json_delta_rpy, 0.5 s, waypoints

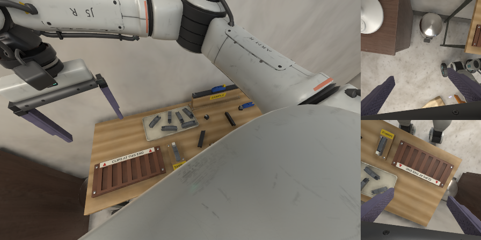R 439 43 1029, 0 0 -100, 0 100 0, 128. L 325 492 1125, 0 0 -100, 0 -100 0, 128. Base. Head -35 52. Camera 133 -43 1312, 50 -35 -79, -57 -82 0

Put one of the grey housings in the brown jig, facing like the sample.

{"right": {"position": {"x": -1.5, "y": 0.9, "z": 0.4}, "rotation": {"roll": -0.1, "pitch": -0.1, "yaw": 0.0}}, "left": {"position": {"x": -1.7, "y": 0.7, "z": 0.4}, "rotation": {"roll": -0.1, "pitch": -0.3, "yaw": 0.0}}, "base": {"forward": 15.8, "left": -0.3, "turn_left": -5.2}}
